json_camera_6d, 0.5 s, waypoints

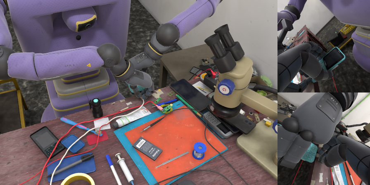R 9 5 907, -1 72 70, 99 -6 8, 3, tips 16 31 106, 26 49 107, 7 49 107. L -17 -49 962, -6 72 69, 94 -18 28, 47, tips 17 -10 105, 26 -72 106, 7 -72 106. Camera 1413, 0 -72 -70
{"right": {"position": [0.009, 0.005, 0.907], "rotation": [-0.101, -0.696, 0.711, 0.995, -0.064, 0.079], "gripper": 0.003, "thumb": [0.016, 0.031, 0.106], "index": [0.026, 0.049, 0.107], "middle": [0.007, 0.049, 0.107]}, "left": {"position": [-0.017, -0.049, 0.962], "rotation": [-0.325, -0.669, 0.669, 0.944, -0.183, 0.276], "gripper": 0.047, "thumb": [0.017, -0.010, 0.105], "index": [0.026, -0.072, 0.106], "middle": [0.007, -0.072, 0.106]}}

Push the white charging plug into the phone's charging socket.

{"right": {"position": [0.007, 0.001, 0.912], "rotation": [-0.097, -0.701, 0.707, 0.995, -0.058, 0.079], "gripper": 0.000, "thumb": [0.017, 0.035, 0.104], "index": [0.026, 0.046, 0.106], "middle": [0.007, 0.047, 0.106]}, "left": {"position": [-0.016, -0.049, 0.963], "rotation": [-0.319, -0.669, 0.672, 0.946, -0.179, 0.271], "gripper": 0.032, "thumb": [0.018, -0.028, 0.103], "index": [0.026, -0.059, 0.104], "middle": [0.007, -0.065, 0.105]}}
